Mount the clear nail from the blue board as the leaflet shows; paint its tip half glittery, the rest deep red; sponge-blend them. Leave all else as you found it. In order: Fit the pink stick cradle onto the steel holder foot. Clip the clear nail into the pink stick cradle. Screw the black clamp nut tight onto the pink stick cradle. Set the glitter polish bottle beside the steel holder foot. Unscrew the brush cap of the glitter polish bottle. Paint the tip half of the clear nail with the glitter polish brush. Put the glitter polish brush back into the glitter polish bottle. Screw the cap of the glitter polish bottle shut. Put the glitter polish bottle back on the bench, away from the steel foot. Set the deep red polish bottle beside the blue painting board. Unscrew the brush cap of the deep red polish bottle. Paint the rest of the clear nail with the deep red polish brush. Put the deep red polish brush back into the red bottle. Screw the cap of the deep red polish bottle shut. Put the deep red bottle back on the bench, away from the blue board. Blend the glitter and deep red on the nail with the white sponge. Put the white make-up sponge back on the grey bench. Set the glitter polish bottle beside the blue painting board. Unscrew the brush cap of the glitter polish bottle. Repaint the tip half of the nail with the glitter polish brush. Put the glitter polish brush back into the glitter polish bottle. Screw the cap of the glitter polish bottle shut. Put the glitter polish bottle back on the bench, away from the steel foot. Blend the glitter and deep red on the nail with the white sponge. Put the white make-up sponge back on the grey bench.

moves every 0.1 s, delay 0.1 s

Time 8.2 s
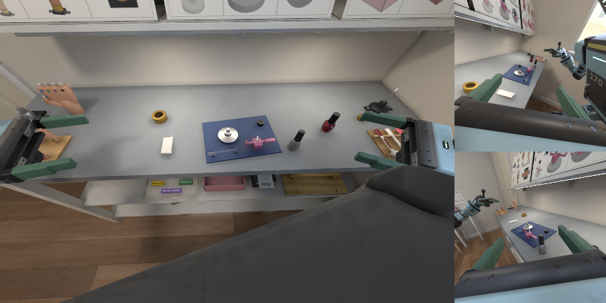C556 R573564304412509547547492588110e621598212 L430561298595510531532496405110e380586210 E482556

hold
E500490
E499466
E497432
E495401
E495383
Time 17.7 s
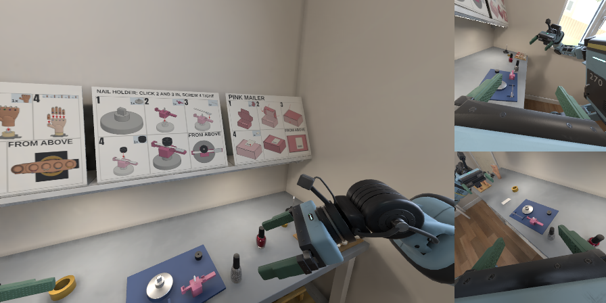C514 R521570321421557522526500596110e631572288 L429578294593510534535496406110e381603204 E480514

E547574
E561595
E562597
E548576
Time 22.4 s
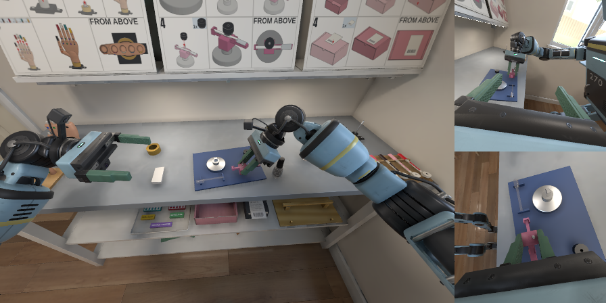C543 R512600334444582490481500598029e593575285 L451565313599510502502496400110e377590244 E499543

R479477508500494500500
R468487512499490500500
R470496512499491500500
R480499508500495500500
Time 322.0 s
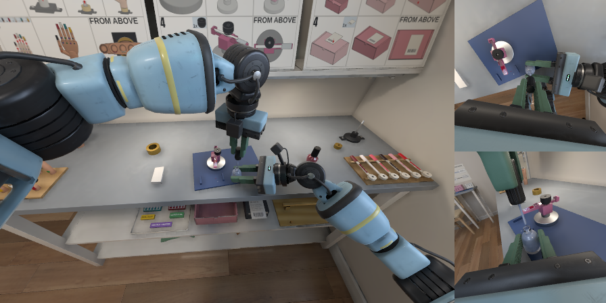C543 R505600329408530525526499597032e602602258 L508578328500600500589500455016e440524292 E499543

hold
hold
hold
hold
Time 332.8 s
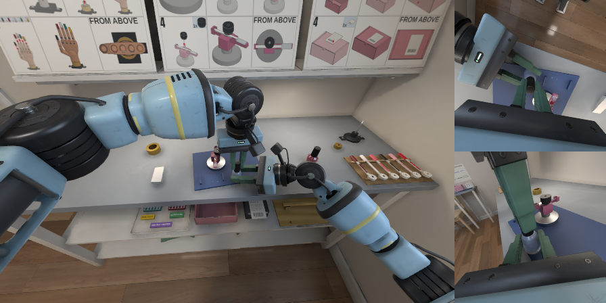C543 R505600329408530525526500597032e603602258 L508592328500600500400500496016e438536294 E499543

L500500500499534500500
L499500500500520500500
hold
hold
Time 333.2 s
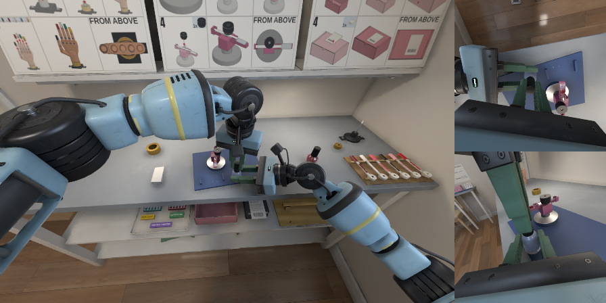C543 R505600329408530526527500596032e603602257 L508592328500600500407500536016e438537294 E499543

hold
hold
L499500500499501500522
hold
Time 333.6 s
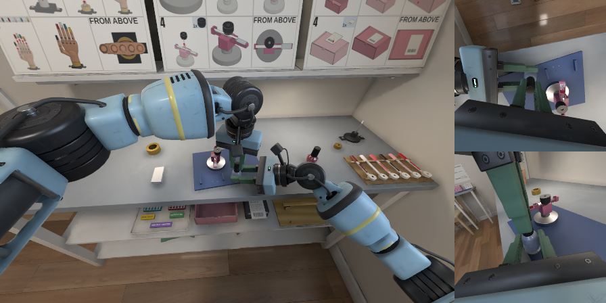C543 R505600329408530526527500596032e603602257 L508592328500600500407500536016e438537294 E499543

hold
hold
L500498500
L500494500
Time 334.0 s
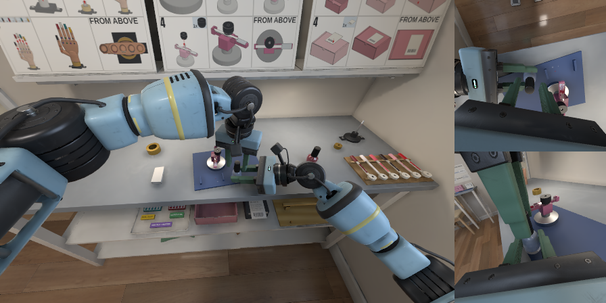C543 R505600329408530525526500597032e603602258 L507592328500600500407500537038e438537294 E499543

L499487501
L496479501
R502503500 L488474500e490482498
R504498500 L477474499
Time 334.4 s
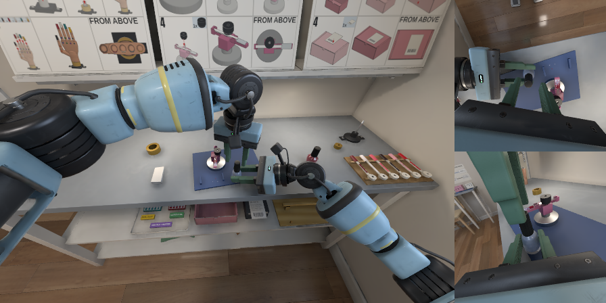C543 R505600329408530525526500597032e602602258 L506585328500600500407500537038e437534294 E499543

R512491502499503499500 L474479498
R522482505500507500500 L480486498
R534484507500514500500 L489492499
R545492509500522500500 L496497499
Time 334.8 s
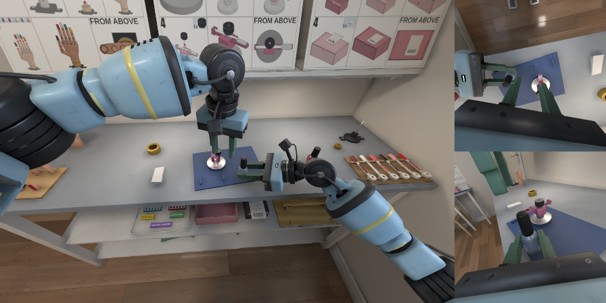C543 R512595331410531531533500595032e607600257 L497577327500600500407501536038e429529292 E499543

R551498511501527500500e526501466
R551500511501529500500 L500500500
R545506509500524501500
R534514506500514501500
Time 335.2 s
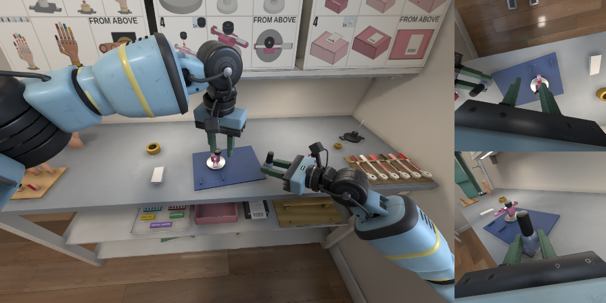C543 R532594335429531563566500575032e617600244 L496576327500600499407500536038e428529292 E499543

R521519503
R510516502
R503510501
R500506500500501499500
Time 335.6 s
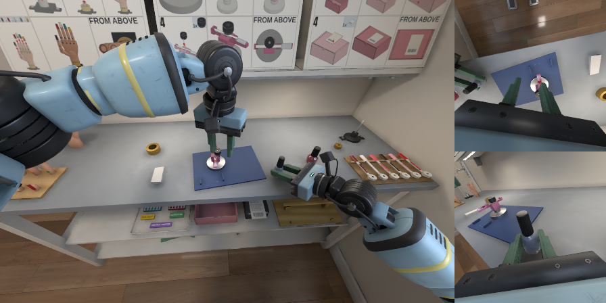C543 R540601336433530568572500570032e620600236 L496576327500600499407500536038e428529292 E499543

hold
hold
hold
hold
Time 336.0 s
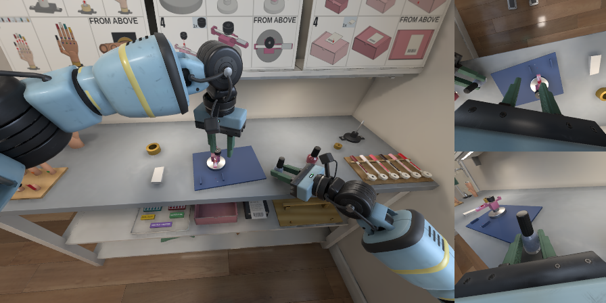C543 R541601336434530569572500569032e619601236 L496576327500600499407500536038e428529292 E499543

hold
hold
L500500499
hold
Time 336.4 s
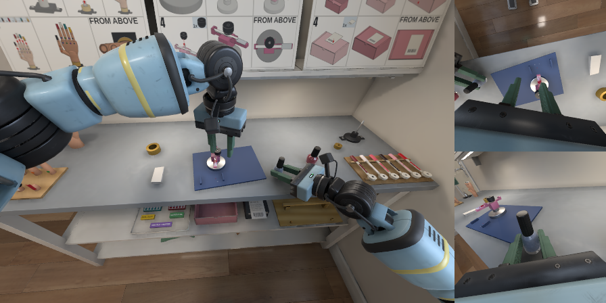C543 R541601336434530569572500569032e619601236 L496576327500600499407500536038e428529292 E499543

hold
hold
hold
hold
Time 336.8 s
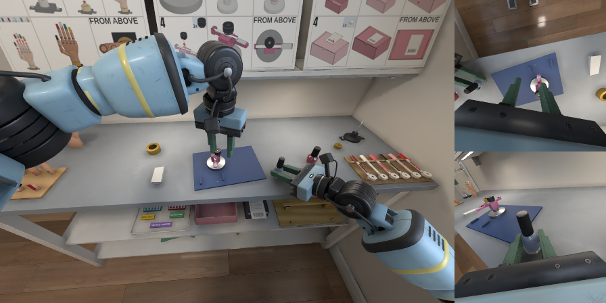C543 R541601336434530569572500569032e619601236 L496576327500600499407500536038e428529292 E499543

hold
hold
hold
hold
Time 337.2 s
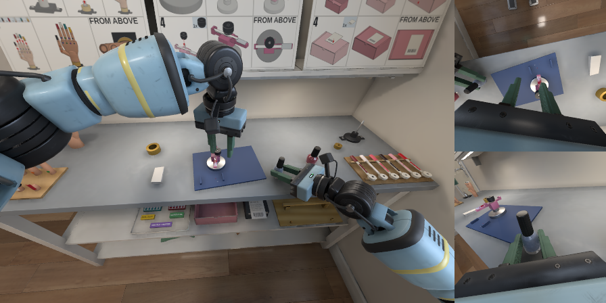C543 R541601336434530569572500569032e619601236 L496576327500600499407500536038e428529292 E499543

hold
hold
hold
hold
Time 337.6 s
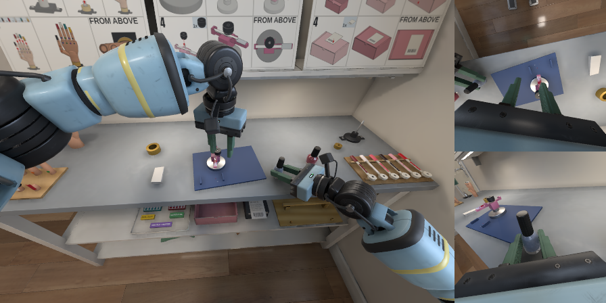C543 R541601336434530569572500569032e619601236 L496576327500600499407500536038e428529292 E499543

hold
R500500500500500500500
hold
hold
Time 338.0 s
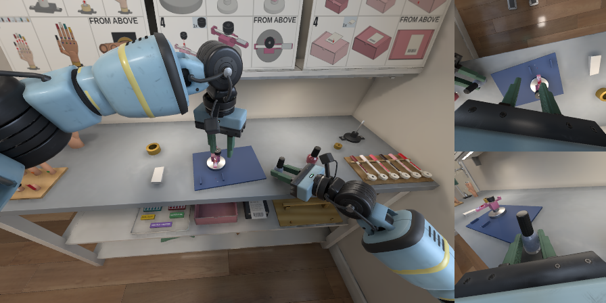C543 R541601336434530569573500569032e619601235 L496576327500600499407500536038e428529292 E499543

hold
hold
R500501500500500500525 L498501500500496500508
R499502500499499500500 L494503499499490501500
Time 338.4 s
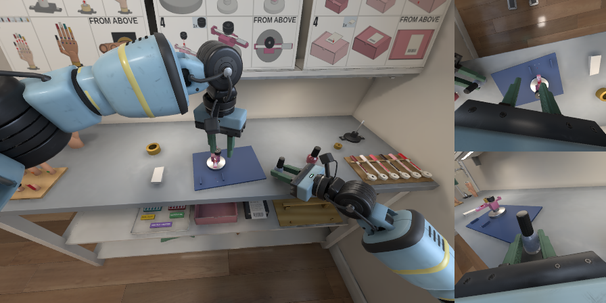C543 R541601336434530569573500569032e619601235 L496576327500600499407500536039e428529292 E499543

L489505498496481501500
R500501500 L486506498495473501500
L485507498494468500500
R501500499 L484507497494467499500
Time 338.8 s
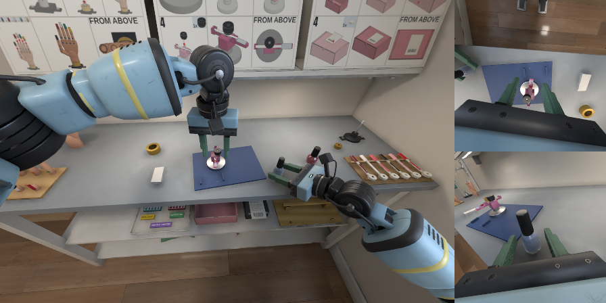C543 R540602336434531568572500570057e619601236 L491578326500600494400500505046e425530292 E499543

R504498496 L484507497494467499500
R509495491 L484507498494466498500
R517489482 L485508498494466497500e478503495
R523480475 L485507498494466497500
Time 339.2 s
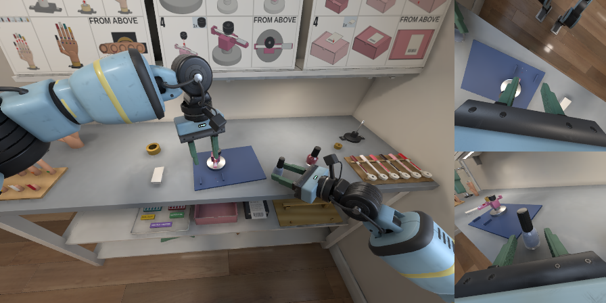C543 R543600333434531568572501569057e622599234 L485582325507599486410501455046e417533291 E499543

R521469475 L485506499495466496500
R514459479500500500500 L485508499495467495500
R506452483 L485508500496467495500
R502453486 L485507500497466494500
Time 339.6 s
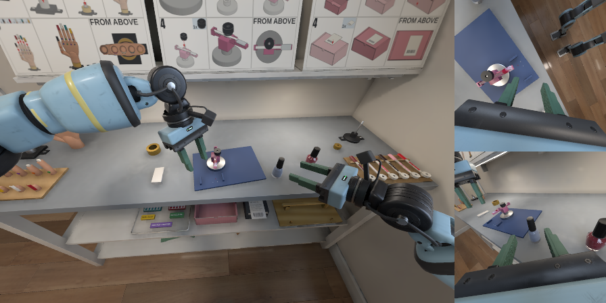C543 R551586323434531569572500569057e632589226 L478585324521597486443500418046e406536288 E499543

R501464490 L486506501498466494500
R500477494 L485507502499466494500e470502483
R500489498e504494503 L485507502499467494500
Re502496501 L484507502500467493500
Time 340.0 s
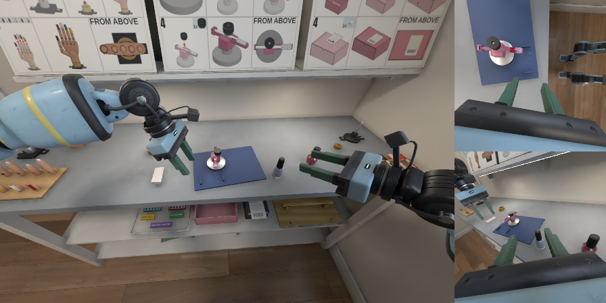C543 R551573319434531568572500569057e636582227 L473588325533594495484500401046e393538281 E499543

L484507502501466493500
L483507503502466494500
L483507503502466494500
L482506503503466494500
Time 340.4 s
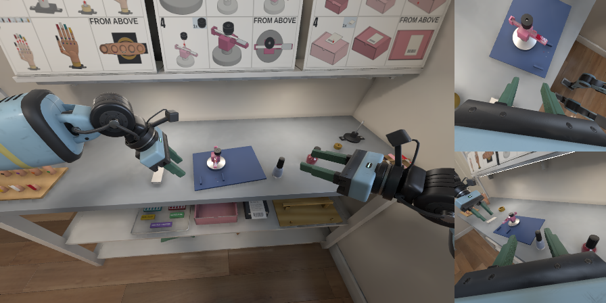C543 R551572319434531568572500569057e636581227 L466591325539591515534501406046e381539273 E499543

L481507503504466494500
L481506504505466495500
L481506503505466496500e491502490
L480506503506466496500e494503493
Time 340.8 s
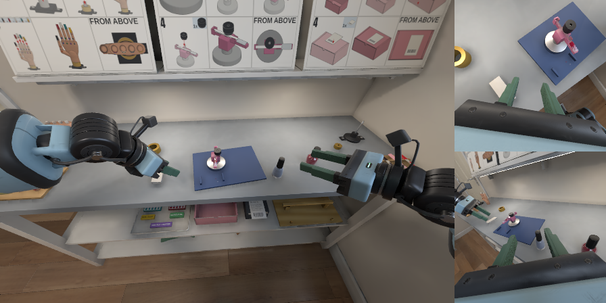C543 R551572319434531568572500570057e636581227 L457594327532586541579500438046e374541265 E499543

L479506503506465497500e498506498
L478506502506465497500e502509502
L479505501507467498500e504508505
L481506500506470499500e507508508
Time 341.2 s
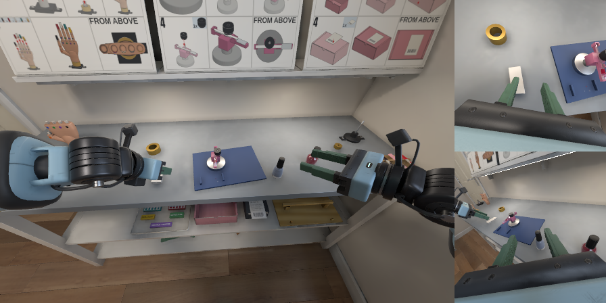C543 R551572319434531568572500569057e636581227 L448597328509580559599500485046e373543264 E499543

L486505500505477500500e508506509
L490502501503485500500
L495502500501493500500
hold
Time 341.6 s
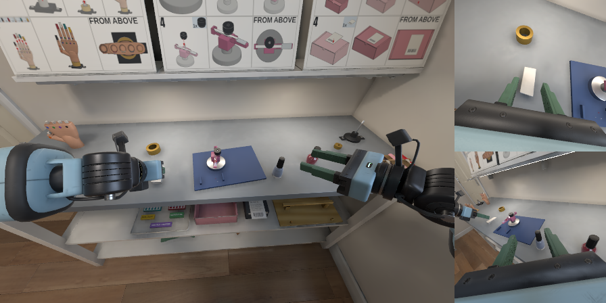C543 R551572319434531568572500569057e636581227 L442598328491577564599500514046e375546267 E499543

hold
L500500500500500500500
hold
hold
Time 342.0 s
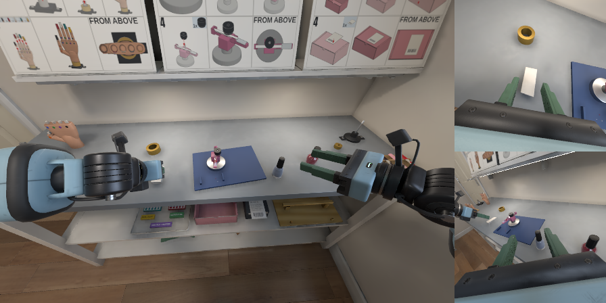C543 R551572319434531568572500569057e636581227 L442598328491577564599500515046e375546267 E499543

hold
hold
hold
hold
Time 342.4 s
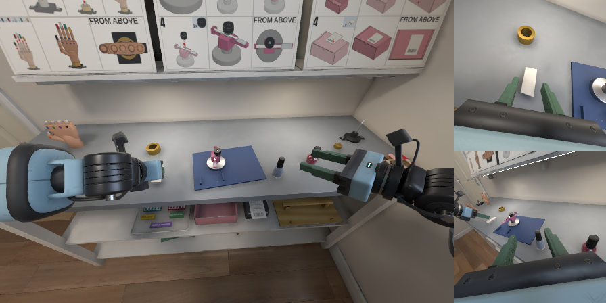C543 R551572319434531568572500569057e636581227 L442598328491577564599500515046e375546267 E499543

hold
hold
L500502501500500500496
L499506503
